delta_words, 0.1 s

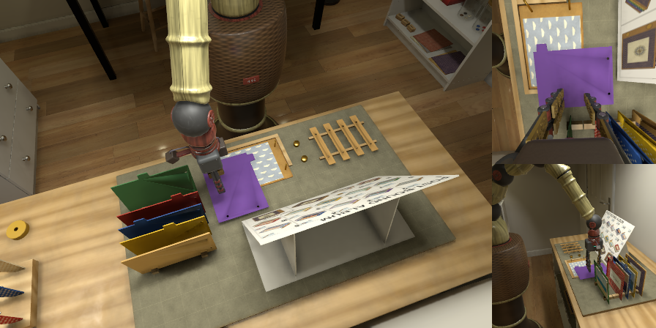R -107 757 411, 7 100 2, 30 -1 -95, 44. Base. Camera 831, -3 85 52, 100 4 0

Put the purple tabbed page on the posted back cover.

R right 2 down 19 away 2 ccw 1 B500500500
